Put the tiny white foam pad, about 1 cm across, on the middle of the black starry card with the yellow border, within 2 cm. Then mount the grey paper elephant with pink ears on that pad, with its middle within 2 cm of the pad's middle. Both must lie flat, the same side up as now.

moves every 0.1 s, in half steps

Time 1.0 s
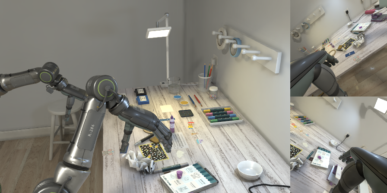C524 R494634455500600500599500512114t518487647i525624648m505625649r485625645l467623622e431641405 L421658557500600500401500487114t518513647i525376648m505376649r485375645l467377622e313626562

R497498497 L499498499
Lm500502500
Li498500500m500523498r500512501l500503502
Li495500500m500552482r500549492l502526508
Li494500499m502564454r502570465l507563495
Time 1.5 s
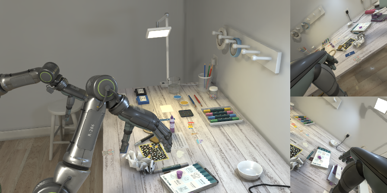C524 R494633455500600500599500513114t518487647i525624648m505625649r485625645l467623622e431641405 L421658557500600500401500487099t518513647i522376648m504415639r485408643l468393629e313626562

Li495500499m503547449r503560437l509572462
Lm502520464r503529448l505545444
Ll502513455
Lm500502492l500500484
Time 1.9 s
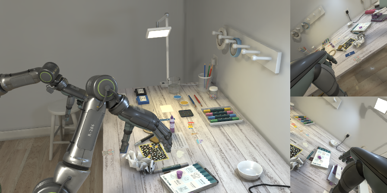C524 R494633455500600500599500513114t518487647i525624648m505625649r485625645l467623622e431641405 L421658557500600500401500487083t518513647i518376647m507448594r488453584l474454574e313626561

Lm500500494r500499495l501500494
L497496497t500498501i500508502r500499495
L497492497t500495501i500512502
L497488497t500492501i500514501
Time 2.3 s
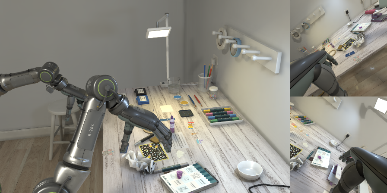C524 R494633455500600500599500513114t518487647i525624648m505625649r485625645l467623622e431641405 L421658557500600500401500487076t518510648i518386649m507448588r488452579l475454571e313626561

Lt500489501i500512500
Lt500490500i500510500
Li500510496
Lt500497499i500511490
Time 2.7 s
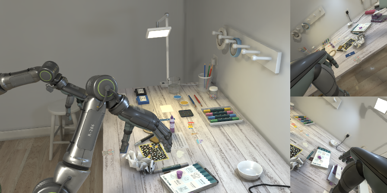C524 R494633455500600500599500513114t518487647i525624648m505625649r485625645l467623622e431641405 L421657557500600500401500487056t518499648i518401647m507448588r488453579l475454571e313625560

Lt499495500i500510485
Lt500491500i501509485
Lt500491497i502509490
L497496497t500490491i502510495
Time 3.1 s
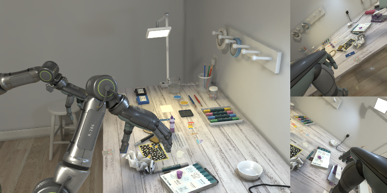C524 R494633455500600500599500513114t518487647i525624648m505625649r485625645l467623622e431641405 L421657557500600500401500487040t518489647i520414630m507448588r488453579l475454571e313625560

Lt500490485i501510499
Lt501490483i501510500
L497496497t501490488i500505500
Lt502490494i501505500
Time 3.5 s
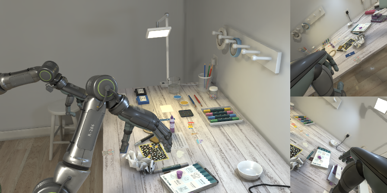C524 R494633455500600500599500513114t518487647i525624648m505625649r485625645l467623622e431641405 L421657557500600500401500487023t519477630i521424630m507448588r488453579l475454571e313625560

Lt501490498
hold
Lt501493500i500501500
R497494497 L497494497t501498500
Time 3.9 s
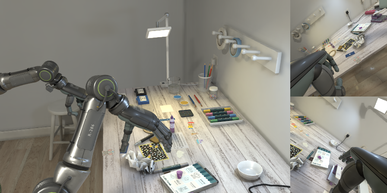C524 R494633455500600500599500513114t518487647i525624648m505625649r485625645l467623622e431641405 L421656557500600500401500487011t520466628i521426630m507448588r488453579l475454571e313625560

R497488497e499490501 L497486497t501498500e503490500
R497478497e500480503 L497478497t500497500e503480503
R499470496e501472501 L499468499t500500499i500501499e503470503
R500462497e500462503 L499460499t500497498i500504498m500500498r500499498l500500498e503462503
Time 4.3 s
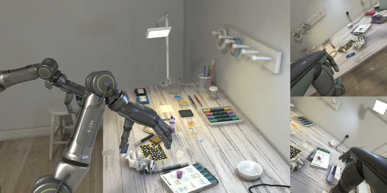C524 R494630455500600500599500513114t518487647i525624648m505625649r485625645l467623622e431638405 L421653557500600500401500487009t521464627i521426629m507448588r488452579l475454571e313622560

R499452499e499454501 L499452499t500498500i499500500m500500501r500499500l500499500e503454500
R497442497e494442503 L497442497t500498500i500502500m501500500r500500499e503446497
R497436497e489432503 L497436497t500496499i501504498m500500497r500500497l500499498e503438492
R497436497e487430501 L499434499t500501500i500499500m500500501r500500501l500501500e504438490
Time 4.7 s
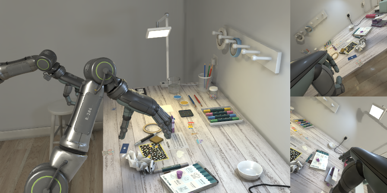C524 R494621455500600500599500513114t518487647i525624648m505625649r485625645l467623622e430628405 L421644557500600500401500487005t521461627i521429629m508448587r488452577l475453570e313613560

R497440497e493438501 L499440499t500501501l500501501e504442496
R497442497e496444501 L499444499r500500502e504446499
R497446497e499446501 L499446499t500500501e503448500
R497446497e496446501 L497444497e503446500
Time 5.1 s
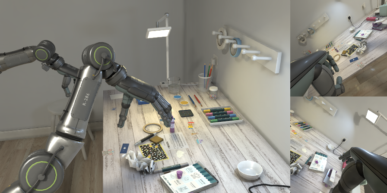C524 R494610455500600500599500513114t518487647i525624648m505625649r485625645l467623622e430617405 L421633557500600500401500487007t521462628i521426629m507449589r488452579l474454571e313603559

R497446497e496444501 L497444497e503446500
R499446496e499448501 L497446497e504448501
R497446497e499448501 L499446499e504448501
R497448497e501450501 L497448497e503450503
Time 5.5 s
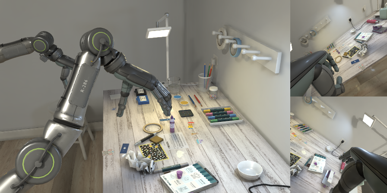C524 R494601455500600500599500513114t518487647i525624648m505625649r485625645l467623622e430608405 L421624557500600500401500487007t521462628i521426629m507449589r488452579l474454571e313594559

R497446497e497446503 L497446497e503446500
R497448497e499448501 L497446497e503448500
R497444497e496444501 L497444497e504446499
R497446497e499448501 L499446499e504448501
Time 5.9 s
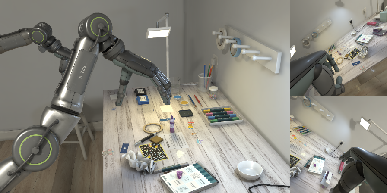C524 R494591455500600500599500513114t518487647i525624648m505625649r485625645l467623622e430599405 L421614557500600500401500487007t521462628i521426629m507449589r488452579l474454571e313584559

R497444497e499444501 L499444499e503446500
R497444497e499444501 L497444497e504444499
R499444496e496442501 L499442496e503444497
R497446494e499446501 L497444497e503446500
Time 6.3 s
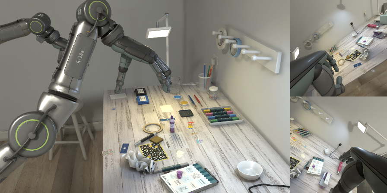C524 R494582455500600500599500513114t518487647i525624648m505625649r485625645l467623622e429589405 L421605557500600500401500487007t521462628i521426629m507449589r488452579l474454571e313575559

R496446496e499448501 L497446497e503448500
R497446497e497448503 L497446497e503448500
R497446497e497446503 L497446497e503446500
R497448497e499448501 L497446497e504448501
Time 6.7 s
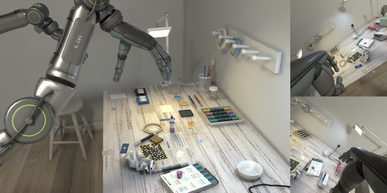C524 R494574455500600500599500513114t518487647i525624648m505625649r485625645l467623622e430580405 L421597557500600500401500487007t521462628i521426629m507449589r488452579l474454571e313566559

R496446496e497446503 L497444497e503446500
R497446497e497446503 L497444497e504446499
R497446497e497446503 L499446499e503446500
R497446497e499446501 L497446497e504448501
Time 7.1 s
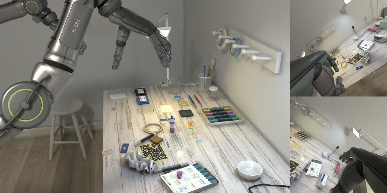C524 R494563455500600500599500513114t518487647i525624648m505625649r485625645l467623622e430571405 L421586557500600500401500487007t521462628i521426629m507449589r488452579l474454571e313556559

R496444496e497444503 L497444497e504446499
R497446497e497446503 L497444497e503446500
R496450496e501452501 L497448497e504450504
R497458494e508464503 L497456497e504456510
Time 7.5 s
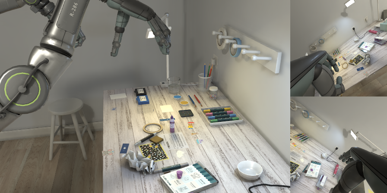C524 R494554455500600500599500513114t518487647i525624648m505625649r485625645l467623622e430562405 L421577557500600500401500487007t521462628i521426629m507449589r488452579l474454571e313547559

R499466496e508472503 L497466497e504464510
R499474496e503476503 L499474499e504474507
R497484497e497482503 L499482499
hold
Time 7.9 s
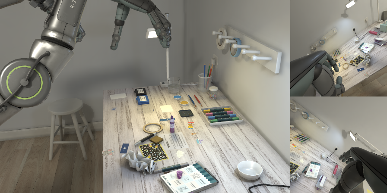C524 R494550455500600500599500513114t518487647i525624648m505625649r485625645l467623622e432558405 L421573557500600500401500487007t521462628i521426629m507449589r488452579l474454571e313542561

hold
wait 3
L497498497
L497502500
L497506503
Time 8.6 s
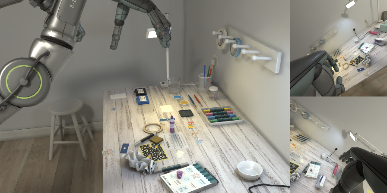C524 R494550455500600500599500513114t518487647i525624648m505625649r485625645l467623622e431558405 L421573557500600500401500487007t521462628i521426629m507449589r488452579l474454571e313542561

L499510507500502500500
L499514510
L500518511
L500522514501502501500
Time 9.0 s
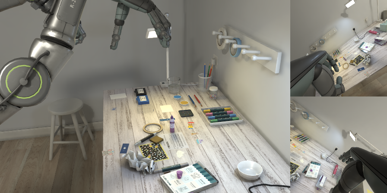C524 R494550455500600500599500513114t518487647i525624648m505625649r485625645l467623622e431558405 L421575559500600500401500488007t521462628i521426629m507449589r488452579l474454571e314546564

L501528516500504503500
L503532520
L504536521500504503500
L506540523501504501500
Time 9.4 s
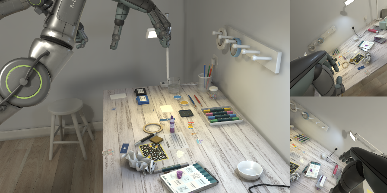C524 R494550455500600500599500513114t518487647i525624648m505625649r485625645l467623622e431558405 L422582563498600499400498490007t521462628i521426629m507449589r488452579l474454571e316552569

L507544521501504501500
L508548520501504501500
L510550521501506501500
L511554520501506501500
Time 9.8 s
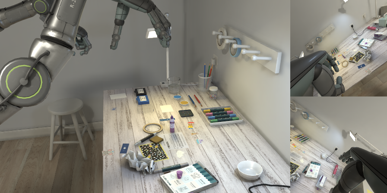C524 R494550455500600500599500513114t518487647i525624648m505625649r485625645l467623622e431558405 L424590567497600500400497493007t521462628i521426629m507449589r488452579l474454571e319561576

L514558520500506500500
L517562517500506500500e532572538
L520564514501506501500e531574531
L521566513501506501500
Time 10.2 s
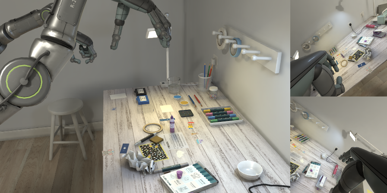C524 R494550455500600500599500513114t518487647i525624648m505625649r485625645l467623622e431558405 L428601571497600500400497497007t521462628i521426629m507449589r488452579l474454571e324574583

L523566509501506501500
L525570506500506500500
L530572502501506499500
L531570497501506499500
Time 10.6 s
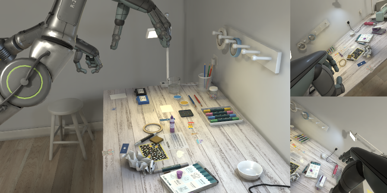C524 R494550455500600500599500513114t518487647i525624648m505625649r485625645l467623622e432558405 L433614572496600500400496501007t521462628i521426629m507449589r488452579l474454571e331588588

L534568492501506499500
R496498496 L537568489501506499500
L538568485501506499500
L540566480501506499500
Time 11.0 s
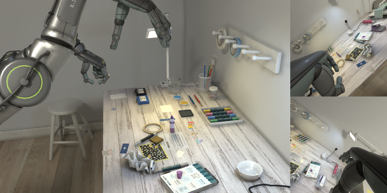C524 R494550455500600500599500513114t518487647i525624648m505625649r485625645l467623622e432558405 L440626571497600500400497504007t521462628i521426629m507449589r488452579l474454571e340605590

L540564478501504499500
L541560473500504497500
L540558469500504497500
L540556466501504496500
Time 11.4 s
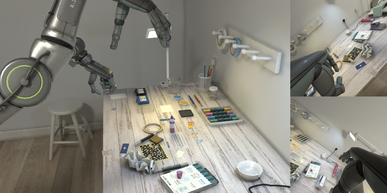C524 R494550455500600500599500513114t518487647i525624648m505625649r485625645l467623622e431558405 L447638567498600500400498507007t521462628i521426629m507449589r488452579l474454571e350621589

L540552463501504496500
L540548461501504496500
L538544459500504497500
L536542459500504497500
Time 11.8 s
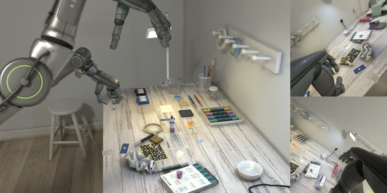C524 R494550455500600500599500513114t518487647i525624648m505625649r485625645l467623622e431558405 L455647560500600501400500509007t521462628i521426629m507449589r488452579l474454571e359635585

L534540458
L531536458500502497500
L531530458500502497500
L527528459500502497500
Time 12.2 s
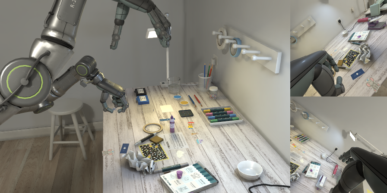C524 R494550455500600500599500513114t518487647i525624648m505625649r485625645l467623622e431558405 L460653554501600500401501511007t521462628i521426629m507449589r488452579l474454571e367646579

L526524461500502497500
L523522463
L520518466500502497500
L519516468
